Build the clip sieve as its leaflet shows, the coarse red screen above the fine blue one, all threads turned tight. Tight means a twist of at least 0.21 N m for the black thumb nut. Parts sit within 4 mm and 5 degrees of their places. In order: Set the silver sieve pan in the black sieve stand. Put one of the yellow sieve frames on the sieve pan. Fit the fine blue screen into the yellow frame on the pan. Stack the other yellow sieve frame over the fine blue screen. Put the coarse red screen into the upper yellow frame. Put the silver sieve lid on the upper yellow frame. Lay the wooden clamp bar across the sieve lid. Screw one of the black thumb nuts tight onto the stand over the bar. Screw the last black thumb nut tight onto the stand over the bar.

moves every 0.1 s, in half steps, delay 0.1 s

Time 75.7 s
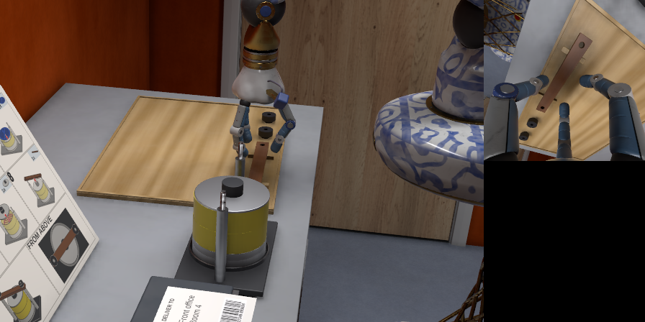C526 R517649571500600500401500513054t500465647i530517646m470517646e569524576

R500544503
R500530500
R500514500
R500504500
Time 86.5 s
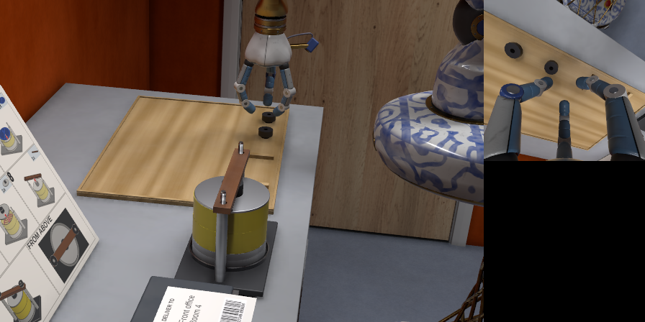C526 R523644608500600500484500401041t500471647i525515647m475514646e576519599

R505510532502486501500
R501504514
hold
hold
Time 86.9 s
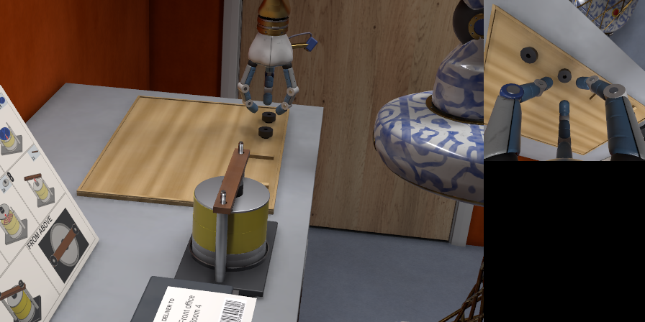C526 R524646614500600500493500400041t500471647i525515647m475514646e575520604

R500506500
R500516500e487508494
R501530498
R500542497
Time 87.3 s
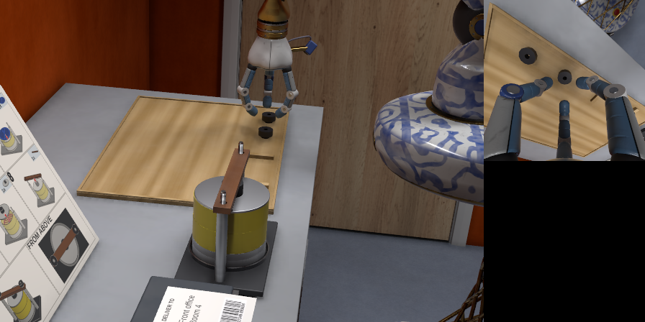C526 R524649614500600500493500400041t500471647i525515647m475514646e574521604

R500544500
R500540500500500500500
R500530500
R500520500
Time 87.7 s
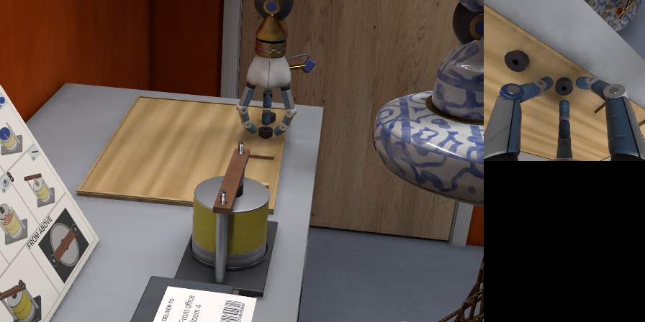C526 R524658613500600500493500400041t500471647i525515647m475514646e568526605

hold
hold
hold
Rt500506500i495497500m504498501
Ri491495500m509495501
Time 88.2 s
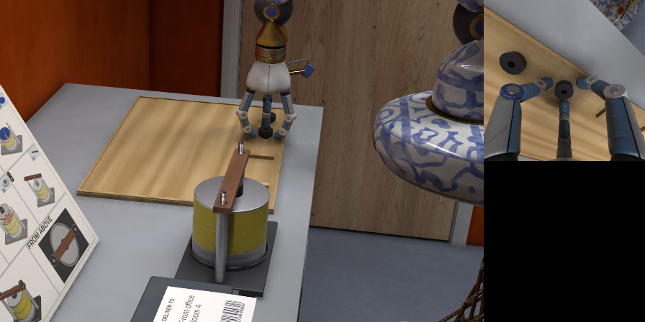C526 R524660613500600500493500400041t500471647i525515647m475514646e566527605

Rt500506500i496497500
Rt500506500i495497500m505497500
Rt500504499i496498499m504498498
Rt500508496i490494495m508495495
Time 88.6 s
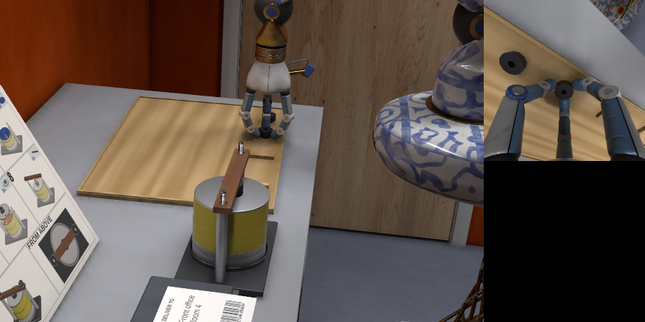C526 R524660613500600500493500400028t500477647i519511647m482511647e566527605

Rt500510495i487492493m512492493
Rm511493494
Rt500508497i491494496m509495496
Ri491494496
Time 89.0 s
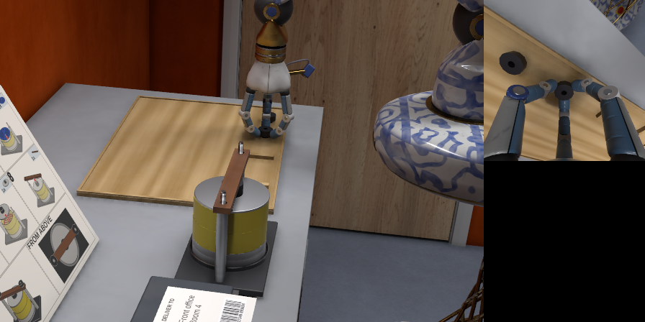C526 R524660613500600500493500400024t500479646i517511646m483509646e566527605

hold
hold
R500488500
R501474496500498500500
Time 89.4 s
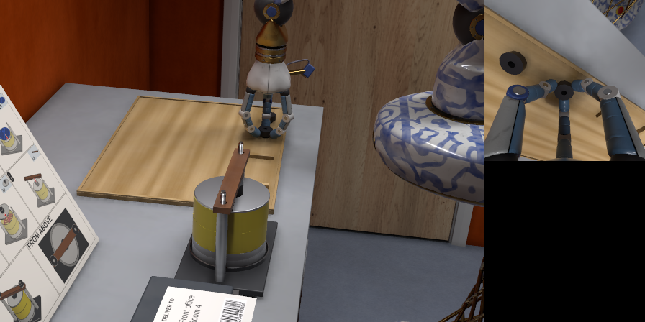C526 R524660613500600500493500400025t500479646i517511646m483510646e566527605

R499456479500490500500
R494442459500482500500
R490440436501474498500
R489448419501468498500t500509496i489492494m511495495
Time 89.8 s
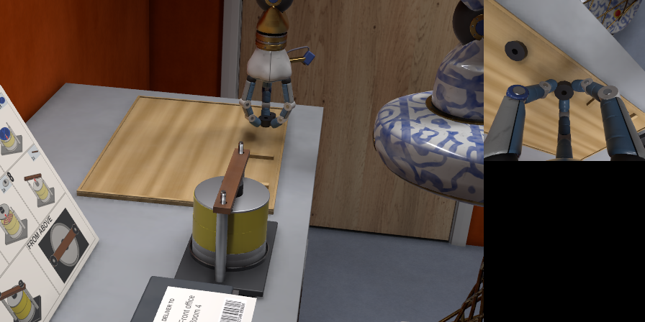C526 R524651609500600500500500400025t500479646i517511646m483510646e572522602

R488452413498464499500t500510496i488491494m512494494
R487454415498464499500t500512495i487490493m514494493
R487454415500464500500
R488454413500464500500
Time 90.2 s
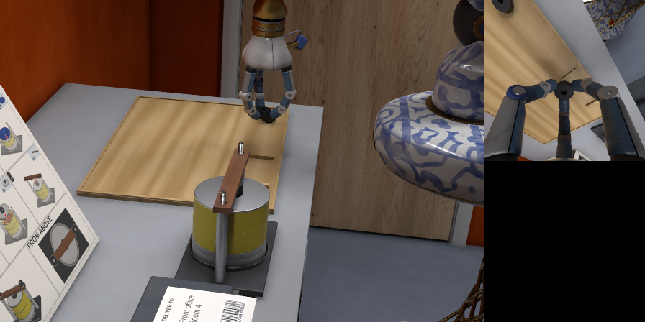C526 R521639590500600501526501403024t500479646i517510646m483510646e577518595

R486452412498464499500t500509496i488492494m511494495
R488452413498464499500t500511495i486492493m512493494
R488454413497464500500i486491492
R488456413497464500500
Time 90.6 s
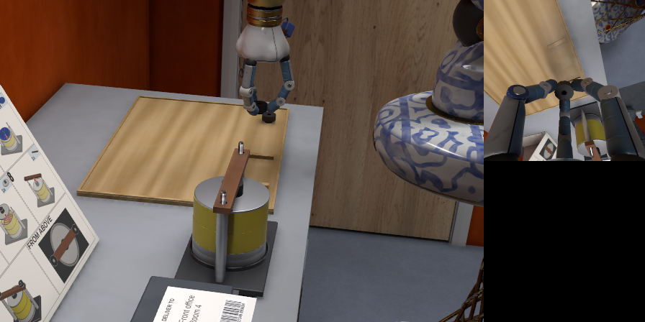C526 R518629571500600501552501414024t500479646i518510646m484510646e580517589

R488460410500464500500t500509496i488492494m511495495
R488466410500466500500t500511495i487491493m512494494
R487472407500464500500t500508497i491493495m509496496
R486480406498464499500
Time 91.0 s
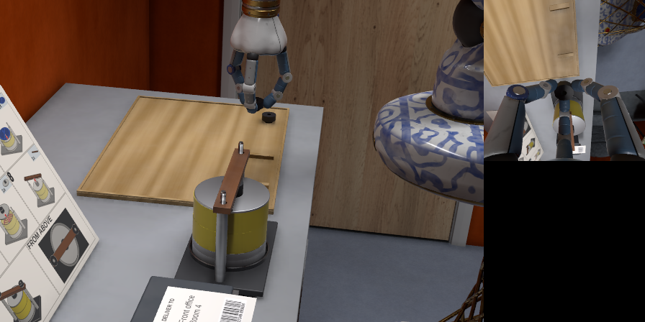C526 R515620551500600501573501431024t500479646i517510646m483510646e578518585

R486488403497464500500i490493495
R486494403499464502500
R487496402499464502500t500510496i488492494m511495495
R488500400499466502500t500509496i489493495m509495496
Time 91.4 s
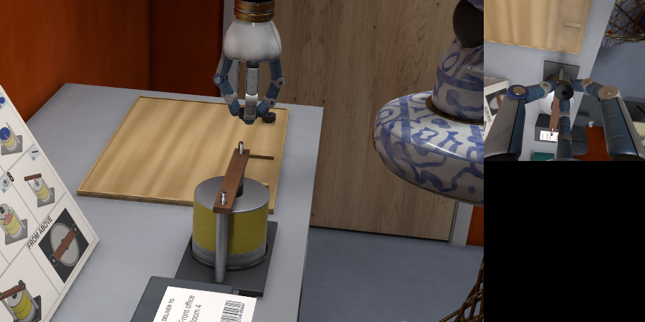C526 R512617530500600501589500454025t500479646i518510646m483510646e570523577

R487500402499466502500t500510496i488492494m511495495
R487500402500464500500t500511495i486491493m512494494
R485500401498464499500t500510496i488492494m511494495
R485500401497464500500t500511495i486491493m512494494
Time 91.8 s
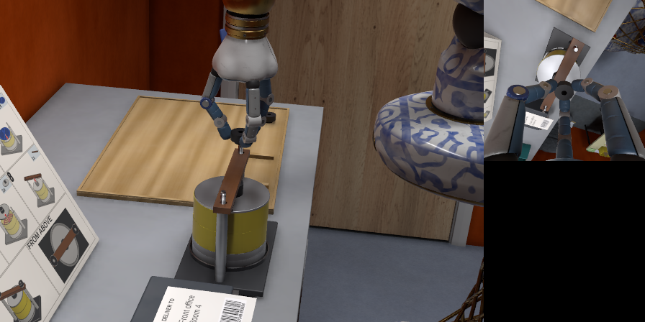C526 R509617508500600501598500480024t500479646i518511646m483510646e561533566

R486500409499468502500m513493494
R489500422499472502500
R491500444499480502500
R494500467499488502500
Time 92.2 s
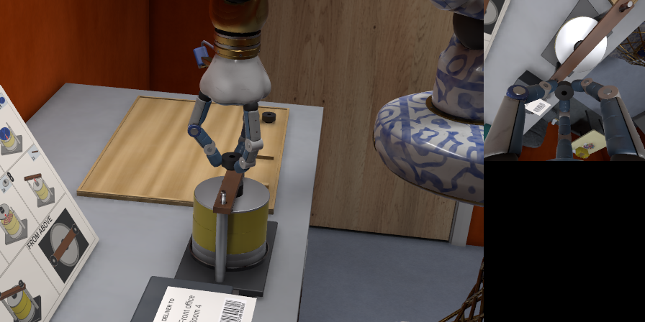C526 R506617488501600501600499505024t500480646i517511646m483510646e556548551

R497498485499494502500t500509496i488492494m511495495
Rt500507497i490494495m508496496
hold
Rt500508497
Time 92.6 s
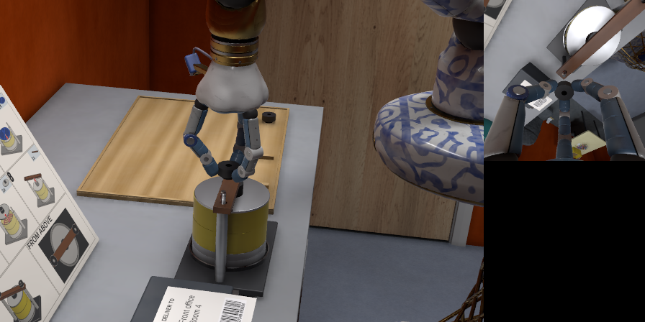C526 R505617483500600501599500511024t500479646i517511646m483510646e556552546

R500500500m509496496
R499504502
R497508503499498502500
R498510506500496500500
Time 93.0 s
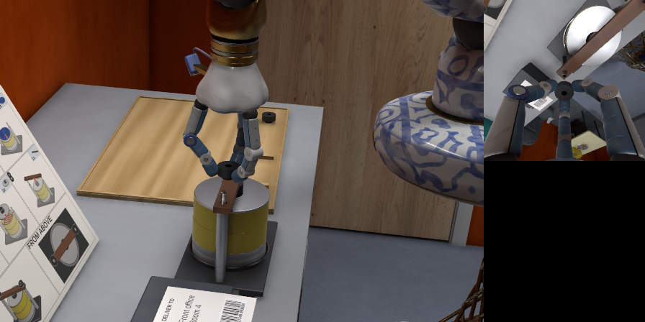C526 R505617483500600501599500511025t500479646i517511646m483510646e556552547

R498508506498496499500
R496508505
R496510505500496500500
R497510503
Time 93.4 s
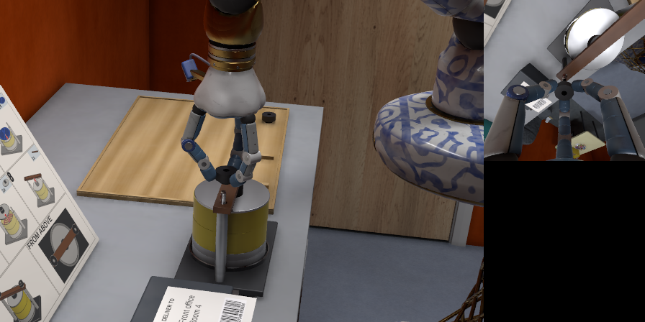C526 R504619484500600500599500513025t500479646i517511646m483510646e555552548

R497510503500498500500
R499510504
R499510502500498500500
R500510500
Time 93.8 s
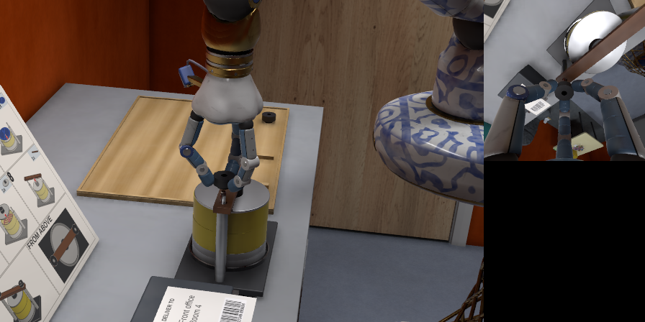C526 R504622485500600500599500515025t500479646i517511646m483510646e555552549

R500510500
R500510503
R502512501
R500510500
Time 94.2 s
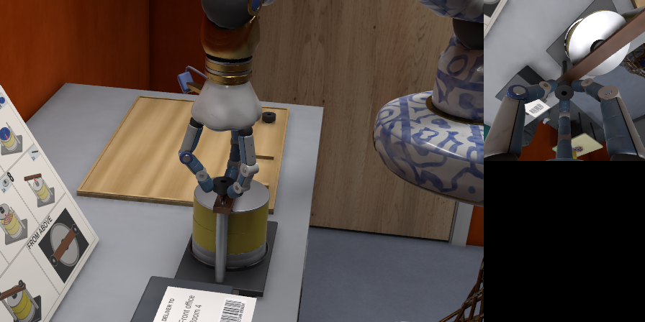C526 R504624485500600500599500516025t500479646i517511646m483510646e554553549

R500510500
R500508500
R500504500
Ri491492495m509497496
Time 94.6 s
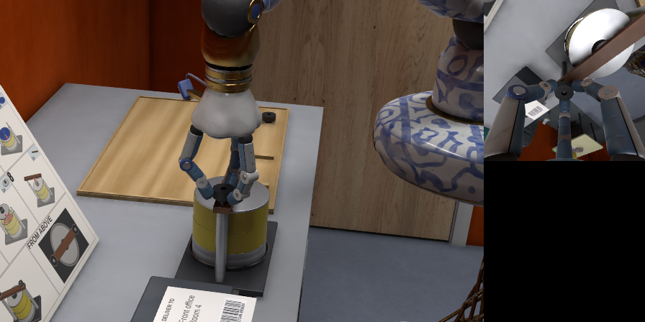C526 R504627485500600500599500516025t500479646i517511646m483510646e554554549

hold
hold
R500502500500516500500t500509496i489492494m511496496
R500502500500538500500t500510496i488491494m512495495
R500502500500564500500t500512495i485490492m514493494
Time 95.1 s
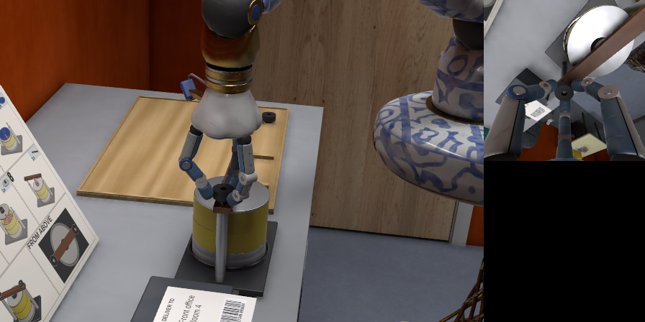C526 R504627485500600500600500507024t500480646i517510646m483511646e554553548

R500502500498588499500t500514493i483489490m516491492
R500502500498600499500t500515493i481489489m517490491
R500502500500602500500
R500502500500602500500
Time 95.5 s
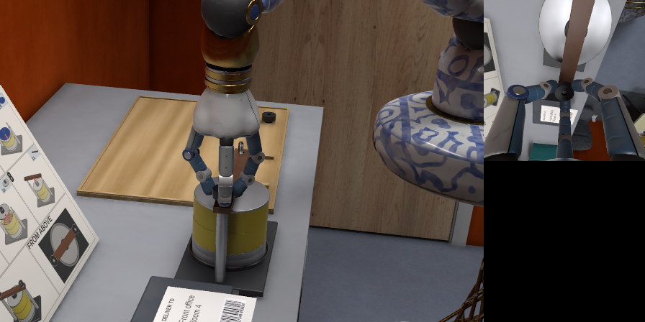C526 R504627485500600499583500444024t500480646i517510646m484511646e556552547

R500502500500602500500
R500502500501602498500
R500502500501600498500
R500502500500600500500
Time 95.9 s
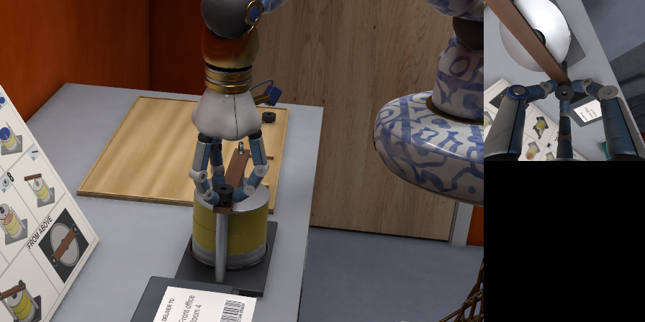C526 R504627485500600500520500402024t500480646i517510646m484511646e558552544

R500502500500602500500
R500502500500602500500
R500502500500602500500
R500502500500600500500
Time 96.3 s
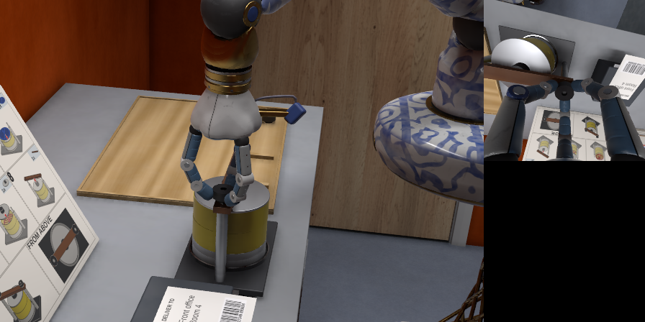C526 R504627485500600501446500416024t500480646i517511646m484511646e560551542

R500502500500602500500
R500502500500602500500
R499502502500600500500
R499504502500600500500
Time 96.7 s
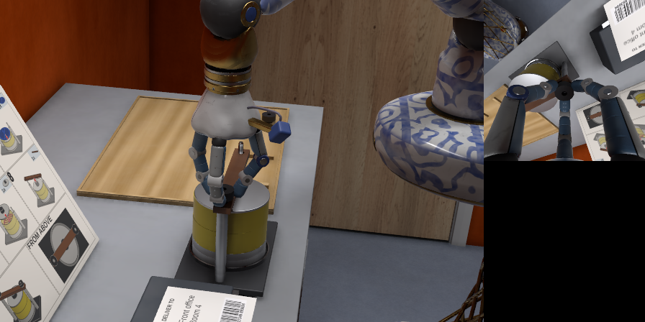C526 R504627485500600501402500478024t500480646i517510646m484511646e562551540

R500504500500602500500
R500504500500600500500
R499504502500600500500
R499504502500602500500
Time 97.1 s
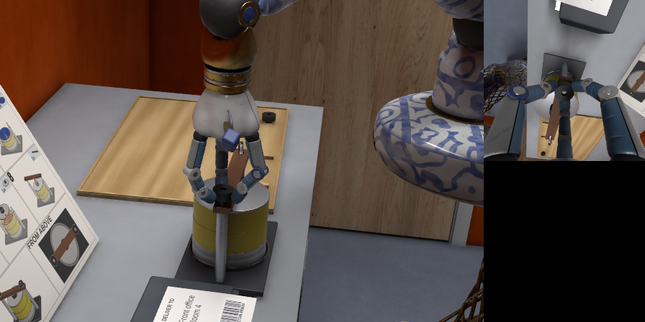C526 R504627485500600500415500552024t500480646i517510646m484510646e564551537

R499504502500602500500
R499504502500602500500
R499504502500602500500
R499504502500602500500
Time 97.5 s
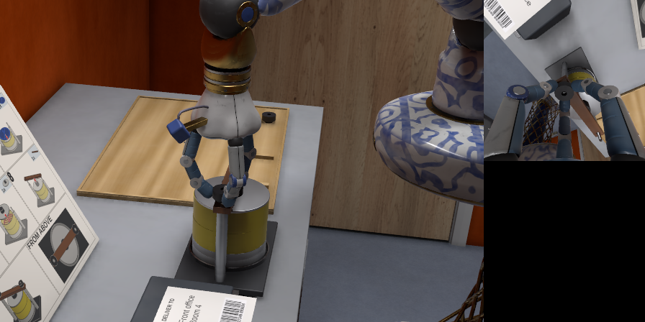C526 R504627485500600500475501597024t500480646i517510645m483510646e566551535

R499504502500594500500t500512495i485492493m513493494
R499504502500554500500t500504498i495497498m505497498
R499504502500510500500t500499500i501500500m499500500
R499504502503482500500t500499500i501500500m499501500
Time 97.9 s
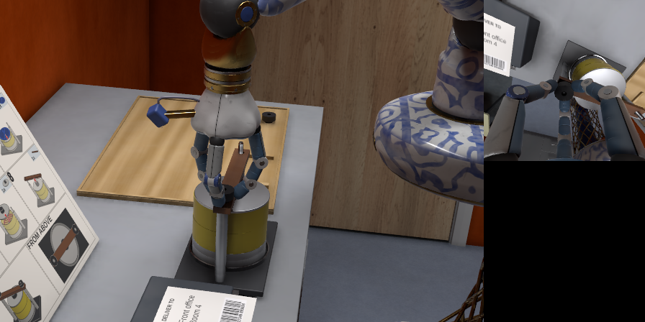C526 R504627485500600499528501596025t500479646i517511646m483510646e568551533

R499502502502460501500t500498500i502501500m499501500
R500502500500430500500t500498500i502501500m499502500
R502498501500406500500t500495500i505502500m495504500
R500498500500396500500t500494500i505502501
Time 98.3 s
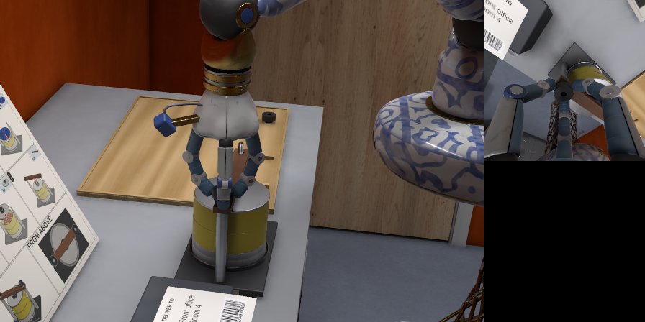C526 R504627485500600500488500599030t500476646i519512646m481512646e567552534

R500498500500394500500m495502500
R500498500500394500500t500498500i503501501
R501498498500392500500i502501500
R500498500500392500500
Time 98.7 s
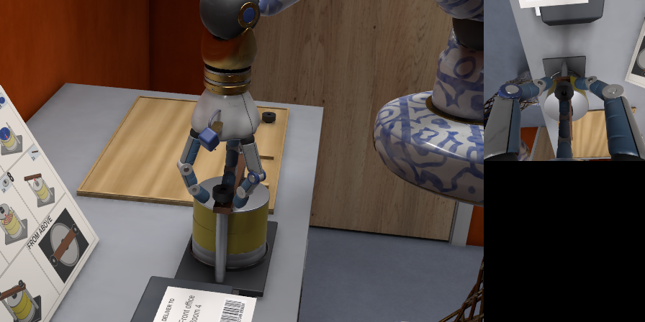C526 R504627485500600501420500560040t500471646i523513647m476514646e565551537

R500500500500394500500
R500500500500394500500
R500498500500396500500
R500498500500394500500e493500505
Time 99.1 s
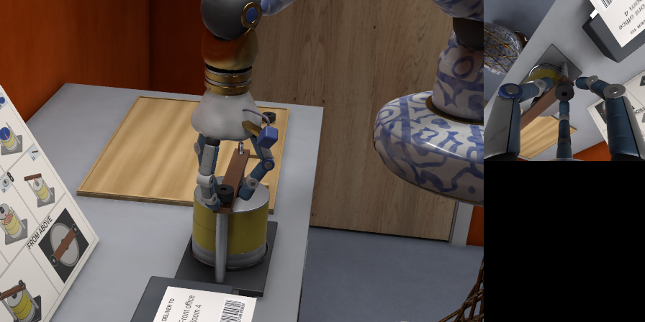C526 R504627485500600501402500482041t500471646i525514646m475514646e563551539

R500500500500394500500
R500500500500394500500
R499498502500394500500
R502500501500394500500
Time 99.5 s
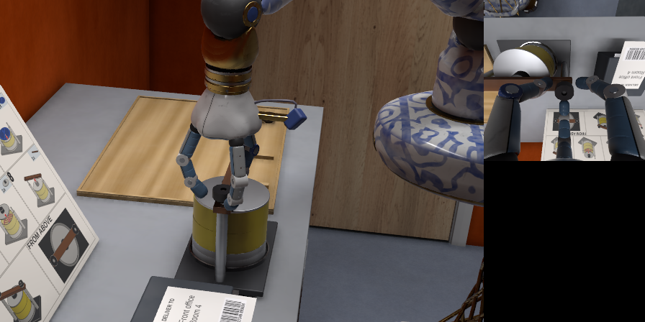C526 R504627485499600500445500416041t500471646i525514646m475514646e561551541

R502500501500394500500
R500498500500394500500
R500500500502394501500
R500500500502394501500
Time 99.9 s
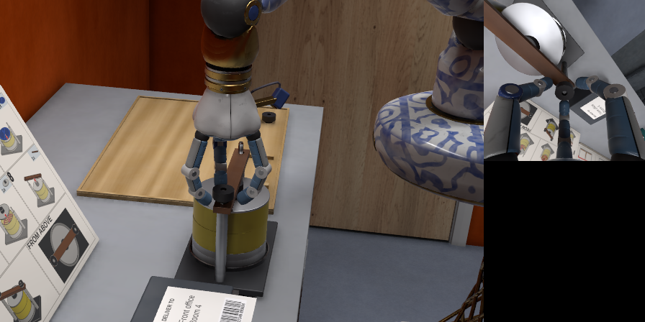C526 R504627485500600500523500403041t500471646i525514646m475514646e559551544

R500500500500394500500
R500500500500394500500
R500498500500394500500
R500498500500394500500
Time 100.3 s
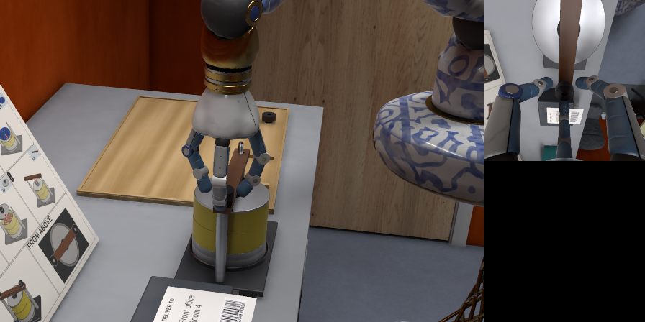C526 R504627485500600500587500450041t500471646i525514646m475514646e556552546

R500500500499394502500t500502500i498499500m502499500
R500500500499394502500t500507500i496498500m504498500
R502498501500398500500
R500500500500418500500t500504500i496498500m504498500
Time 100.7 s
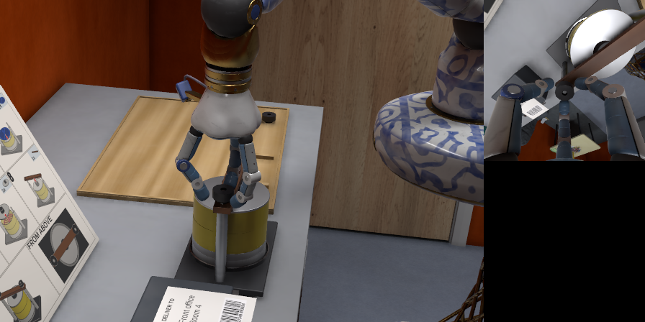C526 R504627485500600499596500528035t500475646i523513646m477513647e554553549

R500500500500442500500t500504500i496498500m504498500
R500500500500468500500i496498500m504498500
Rt500501500i498499499m502498499
Rt500506497i492495496m508495496
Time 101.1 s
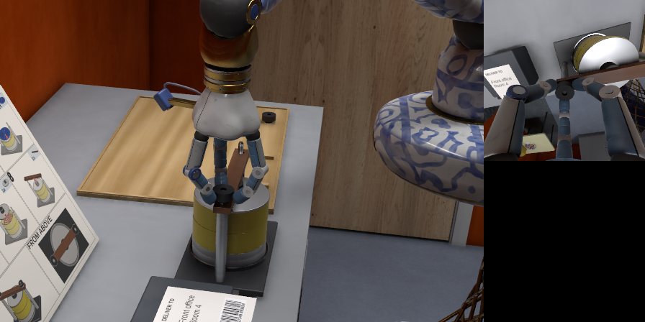C526 R504627485500600500579500561028t500479647i519512647m481511647e553555549

R500500500500500500500t500510495i487491493m513492493
Rt500511495i486491493m514492493
R500498500500502500500i486491493
R502496501502516501500
R502496501502536501500i487491493m513493494
R500498500500566500500
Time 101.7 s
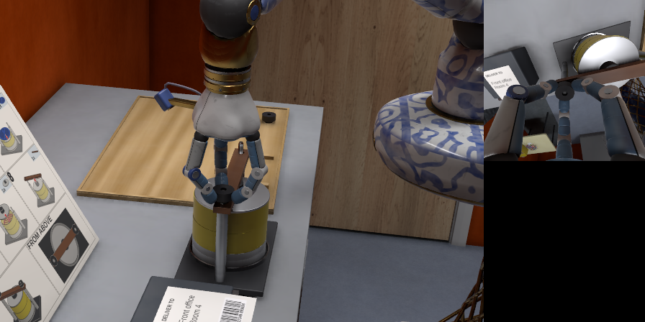C526 R504627485500600500582500557025t500480646i518510646m482510646e553555549

R500498500500590500500
R502496501500600500500t500511495i484493492m512491493
R502498501500602500500t500513494i482492491m514490492
R500498503500604500500t500515493i480491489m516488490
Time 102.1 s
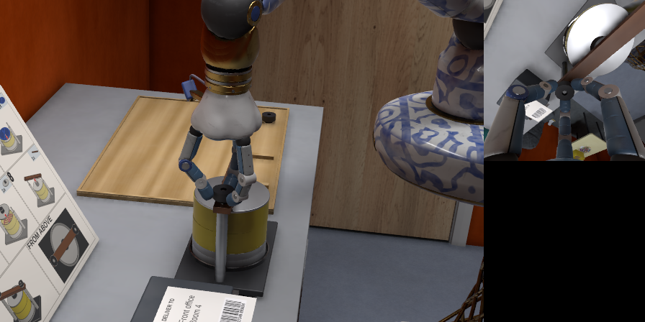C526 R504627485500600500600500499024t500480646i519509646m484511645e555553547

R502498501500604500500i480491489
R502498501500604500500
R502498501500604500500
R502498501501602498500
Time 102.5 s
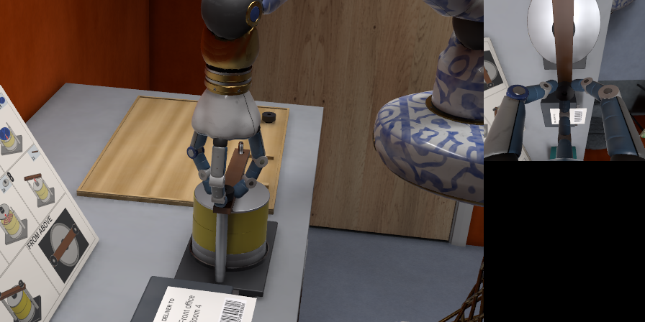C526 R504627485500600500569501428024t500480646i518510645m483510645e557552545

R502498501500602497500
R502498501498602499500
R502498501500604500500
R500498500500604500500
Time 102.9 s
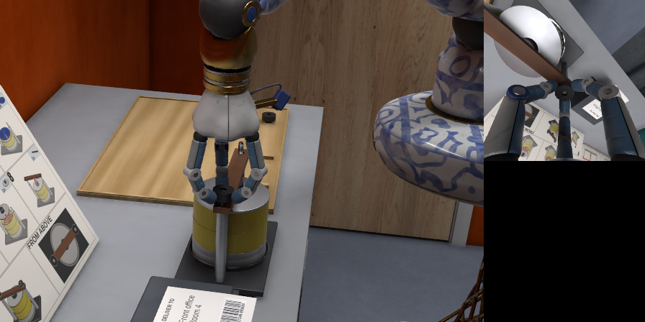C526 R504627485500600500498500400024t500480645i518510645m483510645e559551543

R500498500500602500500
R502498501500602500500
R500498500500602500500
R500498500500604500500
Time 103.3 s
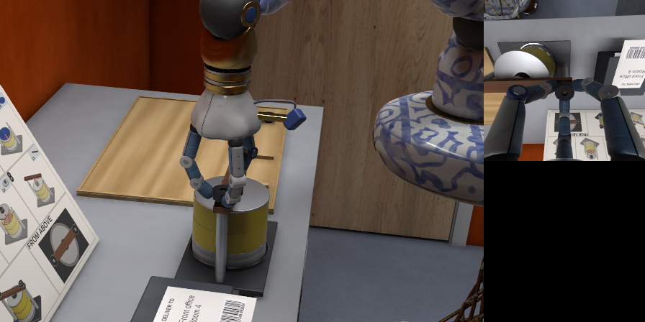C526 R504627485500600500428500431024t500480646i518510645m483510645e561551541

R500498500500604500500
R500498500500602500500
R500498500500604500500
R499500502500604500500
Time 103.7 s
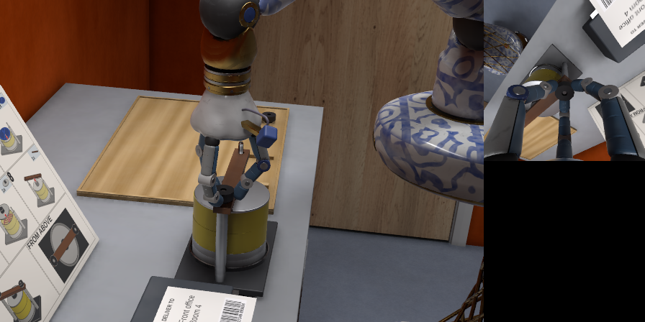C526 R504627485501600500400501502024t500480646i518510645m483510645e563551538

R499500502499602502500
R499498502499602502500
R499498502500604500500
R499500502500602500500
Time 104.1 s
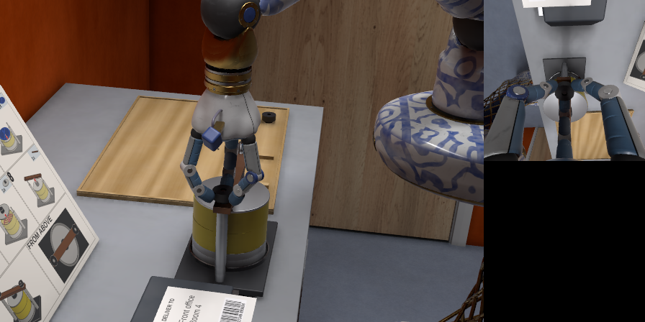C526 R504627485500600499431501573024t500480646i518510645m483510645e566551536

R499500502500602500500
R500500503500602500500
R499500502501596498500t500512495i485493493m512491493
R499498502503556500500t500504498i495498498m504497498
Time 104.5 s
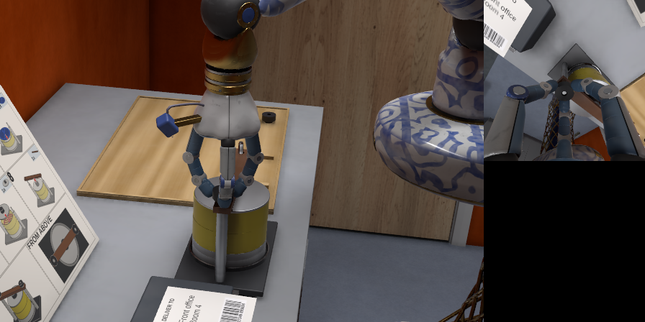C526 R504627485500600499502501600024t500480646i518510645m483510645e568551534

R499500502502510501500t500499500i501500500m499500500
R500500503500480500500t500499500i501500500m499501500
R500500503500462500500t500498500i502501500m499501500
R499500502500432500500t500498500i502501500m499501500
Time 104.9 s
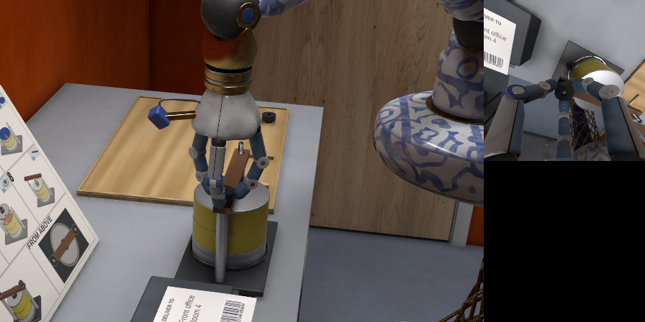C526 R504627485500600500520500598028t500478646i519510646m481510646e568552533

R500500500500406500500t500496500i504502500m496503500
R500500500500396500500t500495500i504503500
R501498498500394500500
R501498498500394500500i502502501m498501501
